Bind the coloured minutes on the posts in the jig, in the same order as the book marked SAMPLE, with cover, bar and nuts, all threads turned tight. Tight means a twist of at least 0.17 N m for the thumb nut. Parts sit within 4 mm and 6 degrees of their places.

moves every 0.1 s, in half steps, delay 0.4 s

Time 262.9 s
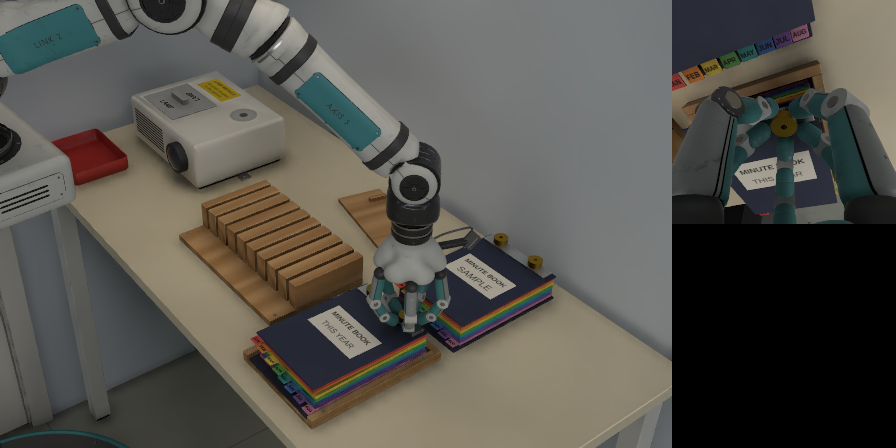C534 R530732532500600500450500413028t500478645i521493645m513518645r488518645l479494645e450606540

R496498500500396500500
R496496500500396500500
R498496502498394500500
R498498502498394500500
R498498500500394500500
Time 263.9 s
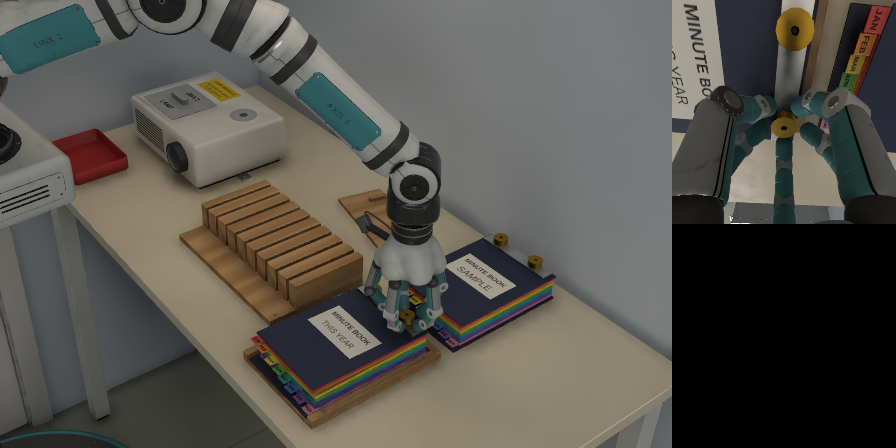C534 R530732532500600500599500488033t500476646i523493646m514520646r486520646l476493646e450606540

R496498500498394500500
R498498500498394500500
R498498502500394500500
R498498500500396500500
R498498500500396500500
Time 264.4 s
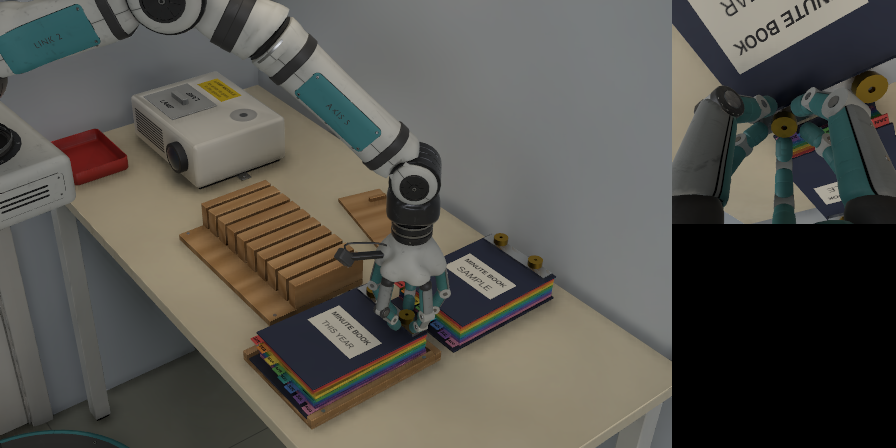C534 R530732532500600500572500569033t500476646i523493646m514520646r486520646l476493646e450606540

R498496500500394500500
R498496500500394500500
R498496500500394500500
R496498500500394500500
R496498500500408500500
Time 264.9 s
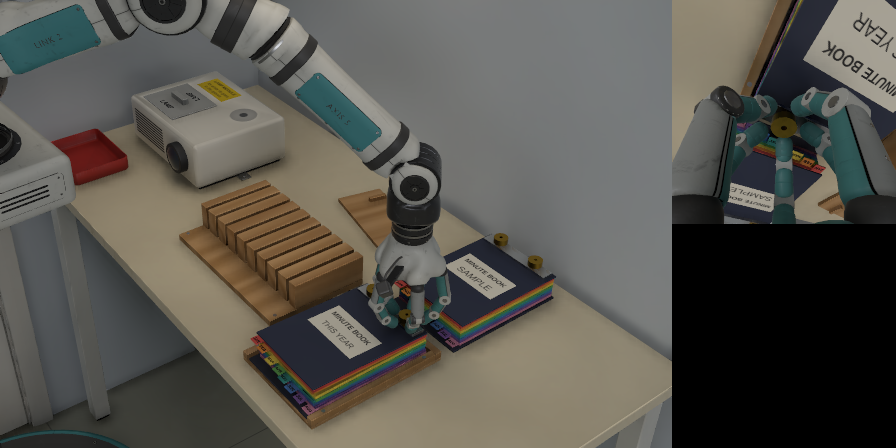C534 R530733532500600500473500596033t500476646i523493646m514520646r486520646l476493646e450606540

R498498500500448498500
hold
R498498500500498500500
hold
hold
